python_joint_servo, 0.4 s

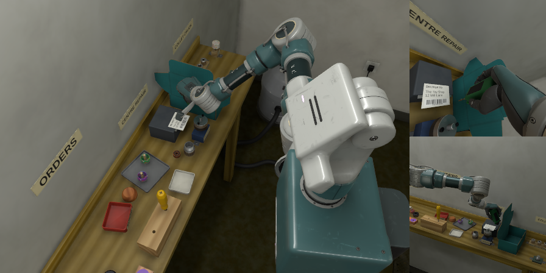R joints 76 91 -117 104 7 -59 102, 403 -590 192, 4 -41 -91, 71 -63 31, 35, tips 16 21 124, 20 72 126, 4 72 125, -13 70 122, -28 68 109. Torso joints 914. Base. Camera 221 311 1185, 8 -59 -81, -99 -12 0
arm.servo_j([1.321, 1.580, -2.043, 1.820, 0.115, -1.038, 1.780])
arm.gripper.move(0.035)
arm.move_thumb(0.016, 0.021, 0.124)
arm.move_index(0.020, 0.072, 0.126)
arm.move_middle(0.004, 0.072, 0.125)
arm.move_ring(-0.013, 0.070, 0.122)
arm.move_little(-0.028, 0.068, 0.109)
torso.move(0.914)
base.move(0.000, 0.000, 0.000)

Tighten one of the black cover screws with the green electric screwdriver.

arm.servo_j([1.349, 1.783, -1.850, 1.852, 0.450, -0.683, 1.205])
arm.gripper.move(0.021)
arm.move_thumb(0.019, 0.064, 0.106)
arm.move_index(0.021, 0.046, 0.117)
arm.move_middle(0.005, 0.058, 0.120)
arm.move_ring(-0.013, 0.064, 0.120)
arm.move_little(-0.027, 0.067, 0.109)
